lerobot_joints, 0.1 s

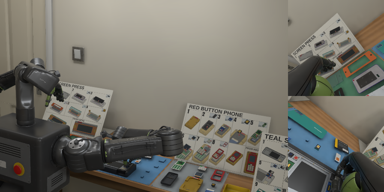R joints 111 62 -119 133 -133 67 -93, 443 -221 26, 9 2 -100, 99 -6 8, 4, tips 17 33 107, 18 59 108, 7 44 67, -10 41 59, -22 41 53. L joints 109 54 -72 108 81 -96 52, 473 235 246, 0 0 -100, -100 0 0, 96, tips 15 12 123, 21 -106 124, 4 -106 125, -13 -107 122, -28 -104 102. Torso joints 275. Base. Camera -855 -837 726, 89 39 -25, 41 -91 6
{"right_j1.pos": 111.0, "right_j2.pos": 61.8, "right_j3.pos": -118.5, "right_j4.pos": 133.0, "right_j5.pos": -132.8, "right_j6.pos": 66.9, "right_j7.pos": -93.0, "right_grip.pos": 4, "right_thumb_x.pos": 17.4, "right_thumb_y.pos": 32.7, "right_thumb_z.pos": 106.6, "right_index_x.pos": 18.1, "right_index_y.pos": 59.5, "right_index_z.pos": 108.2, "right_middle_x.pos": 6.6, "right_middle_y.pos": 44.3, "right_middle_z.pos": 66.5, "right_ring_x.pos": -9.6, "right_ring_y.pos": 41.4, "right_ring_z.pos": 58.8, "right_little_x.pos": -21.5, "right_little_y.pos": 41.1, "right_little_z.pos": 53.4, "left_j1.pos": 108.7, "left_j2.pos": 54.4, "left_j3.pos": -71.8, "left_j4.pos": 108.2, "left_j5.pos": 81.0, "left_j6.pos": -96.3, "left_j7.pos": 51.7, "left_grip.pos": 100, "left_thumb_x.pos": 15.0, "left_thumb_y.pos": 12.0, "left_thumb_z.pos": 123.1, "left_index_x.pos": 21.1, "left_index_y.pos": -105.6, "left_index_z.pos": 124.2, "left_middle_x.pos": 4.0, "left_middle_y.pos": -106.2, "left_middle_z.pos": 125.3, "left_ring_x.pos": -12.6, "left_ring_y.pos": -106.9, "left_ring_z.pos": 121.5, "left_little_x.pos": -28.2, "left_little_y.pos": -104.4, "left_little_z.pos": 102.2, "t1.pos": 275.1, "forward.pos": 0.0, "left.pos": 0.0, "turn_left.pos": 0.0}

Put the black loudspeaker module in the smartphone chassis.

{"right_j1.pos": 110.4, "right_j2.pos": 61.9, "right_j3.pos": -118.6, "right_j4.pos": 133.0, "right_j5.pos": -133.6, "right_j6.pos": 66.5, "right_j7.pos": -92.7, "right_grip.pos": 1, "right_thumb_x.pos": 17.5, "right_thumb_y.pos": 36.0, "right_thumb_z.pos": 105.2, "right_index_x.pos": 18.3, "right_index_y.pos": 56.1, "right_index_z.pos": 106.6, "right_middle_x.pos": 6.6, "right_middle_y.pos": 44.4, "right_middle_z.pos": 66.5, "right_ring_x.pos": -9.7, "right_ring_y.pos": 41.5, "right_ring_z.pos": 58.5, "right_little_x.pos": -21.2, "right_little_y.pos": 41.1, "right_little_z.pos": 53.4, "left_j1.pos": 108.7, "left_j2.pos": 54.4, "left_j3.pos": -71.8, "left_j4.pos": 108.2, "left_j5.pos": 81.0, "left_j6.pos": -96.3, "left_j7.pos": 51.7, "left_grip.pos": 100, "left_thumb_x.pos": 15.0, "left_thumb_y.pos": 11.9, "left_thumb_z.pos": 123.1, "left_index_x.pos": 21.1, "left_index_y.pos": -105.6, "left_index_z.pos": 124.2, "left_middle_x.pos": 4.0, "left_middle_y.pos": -106.2, "left_middle_z.pos": 125.3, "left_ring_x.pos": -12.6, "left_ring_y.pos": -106.9, "left_ring_z.pos": 121.5, "left_little_x.pos": -28.2, "left_little_y.pos": -104.3, "left_little_z.pos": 102.2, "t1.pos": 275.2, "forward.pos": -0.2, "left.pos": 0.2, "turn_left.pos": 0.0}
